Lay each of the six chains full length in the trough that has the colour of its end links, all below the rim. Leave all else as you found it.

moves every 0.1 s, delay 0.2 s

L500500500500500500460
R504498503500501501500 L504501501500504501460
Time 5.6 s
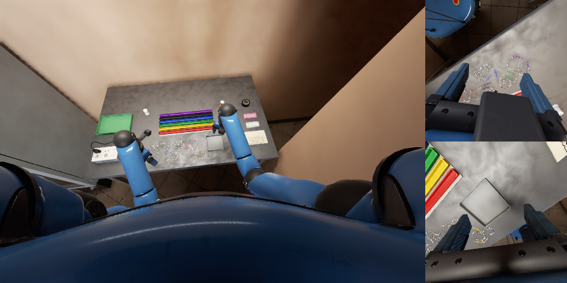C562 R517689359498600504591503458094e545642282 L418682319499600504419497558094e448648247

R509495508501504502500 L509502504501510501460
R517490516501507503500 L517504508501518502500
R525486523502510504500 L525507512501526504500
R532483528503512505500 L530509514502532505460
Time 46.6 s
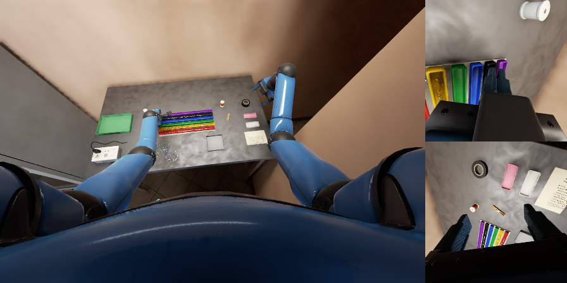C562 R568661406478593528548535420094e567623313 L411710405488581557492442581005e436630300

hold
hold
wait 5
L500499499500500500510
L500499499500500500507
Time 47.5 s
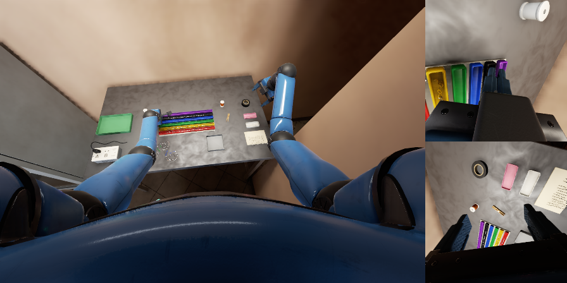C562 R568661406478593528548535420094e567623313 L411710405488581557491442581005e435630300

hold
hold
hold
hold
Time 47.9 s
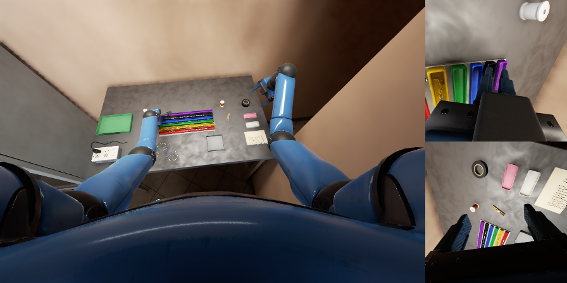C562 R568661406478593528548535420094e567623313 L411710405488581557491442581012e435630300

hold
hold
L499491497499503503504
L498482490496507506500
L496477476493511509500
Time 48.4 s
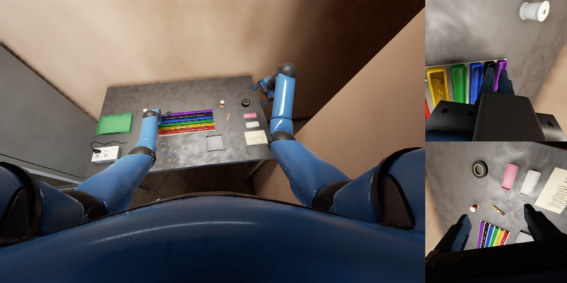C562 R568661406478593528548535420094e567623313 L411708404488581557494442581012e436631298

L493475462491514512500
L490479449489516513500
L489485442488517514500
L488492439487518513500
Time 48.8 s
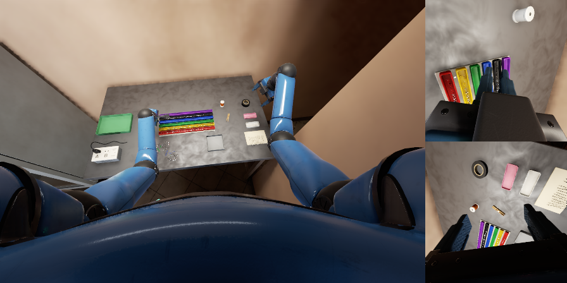C562 R568661406478593528548535420094e567623313 L409698389485586549520454587016e438640283

L488496438486518512500
L488498438485518511500
L488500439485517510500
L489501443487515508500
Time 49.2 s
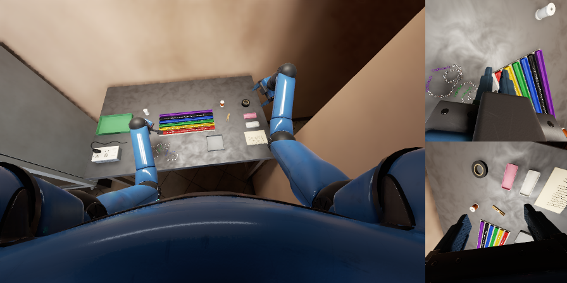C562 R568661406478593528548535420094e567623313 L404695362480591536550478584016e442646266

L491501450488513506500
L493500463490509505500
L495500476494506503500
L497501488497503501500
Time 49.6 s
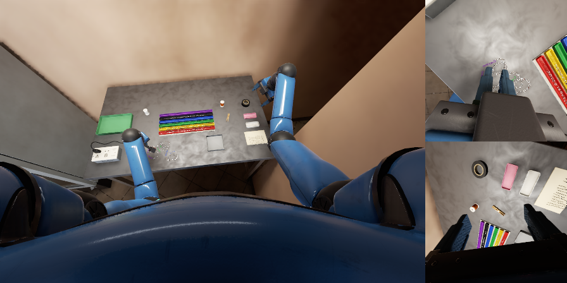C562 R568661406478593528548535420094e567623313 L400695341477594524566497575016e445648254

hold
L500500500
hold
L500500500
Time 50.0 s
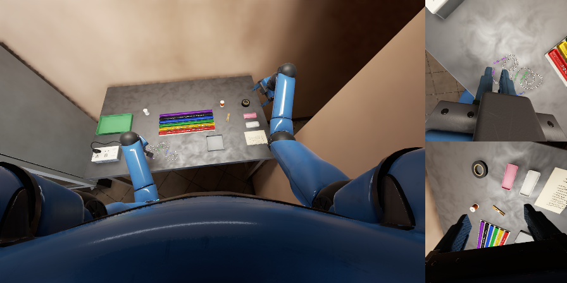C562 R568661406478593528548535420094e567623313 L399695338477595522568500573016e446648252

R500504500e500505500 L500505499e500505501
R500513500e500514500 L500513499e500514500
R500520500e500520500 L500520500e500520500
R500520500e500521500 L500520501e500521501
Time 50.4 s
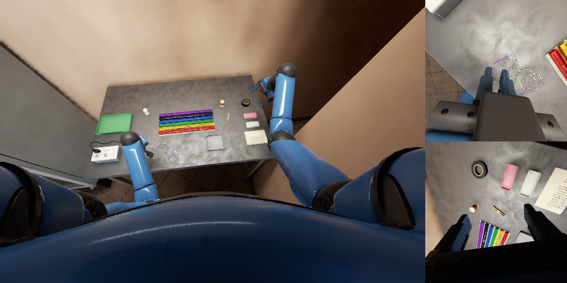C562 R568662406478593528548535420094e567623313 L399695338477595522568500573016e446648253

R500516500e500518500 L500516501e500518501
R500509500e500510500 L500509500e500510500
L500502499
hold
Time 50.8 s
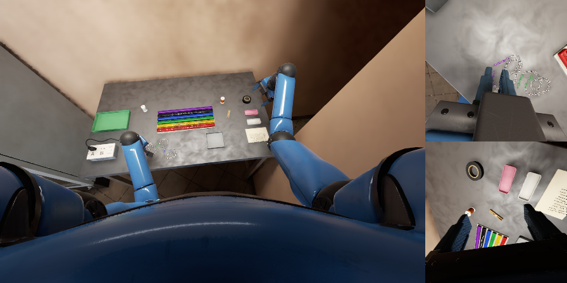C562 R568661406478594528548535420094e567623312 L399695338477595522568500573016e446648252

hold
hold
R500500500 L501516500499501500500
L501531500499502500500
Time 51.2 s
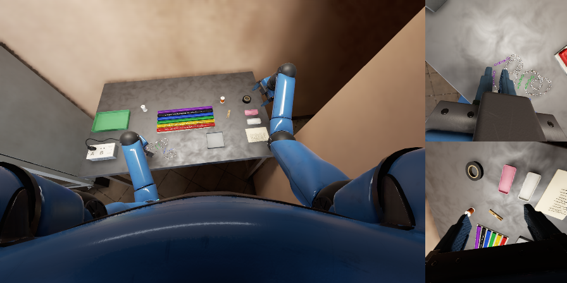C562 R568661406478593528548535420094e567623313 L399695338477595522568500573016e446648253

L500528500500502500500
L500519500
L500511499
L500506499
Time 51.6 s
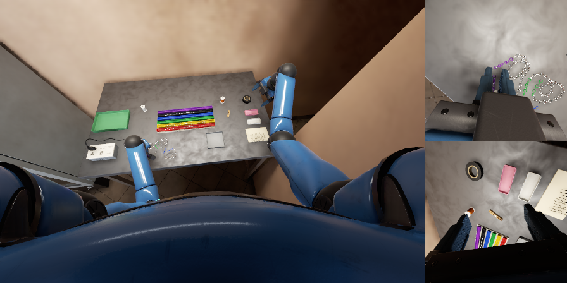C562 R568661406478593528548535420094e567623313 L400706338477595522570500571016e446648252

L500503500
hold
hold
L500501500500501500490
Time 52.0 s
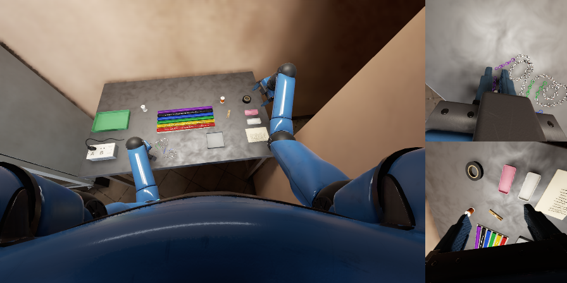C562 R568661406478593528548535420094e567623313 L399708338477595522570500571016e445648252

hold
hold
hold
hold
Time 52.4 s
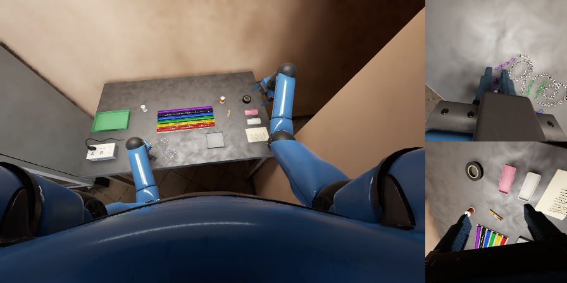C562 R568661406478593528548535420094e567623313 L400708338477595523571500571016e446648252

hold
hold
hold
L500490501
L500478504
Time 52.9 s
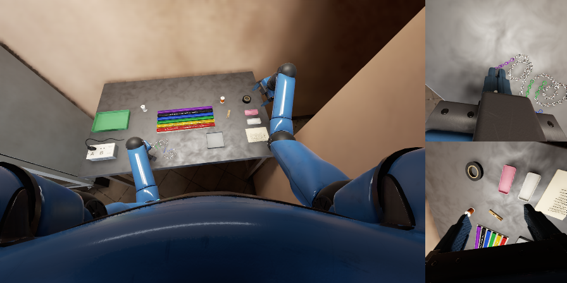C562 R568661406478593528548535420094e567623313 L400708338477595523571500571005e446648252

L499465508501499499500
L499456510501497498500
L498452512502495497500
L498452515502493496500
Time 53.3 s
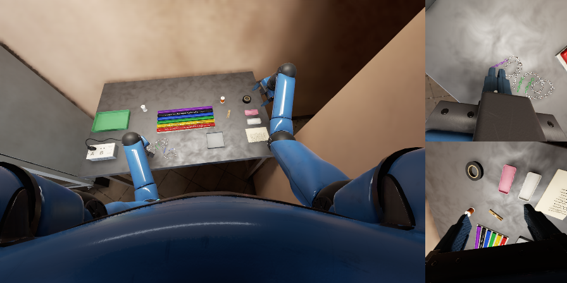C562 R568661406478593528548535420094e567623313 L400694341478595523569498572005e445648255

L498452517503491495500
L498452518503491495500
L497452518505491496500
L497452518507491496500
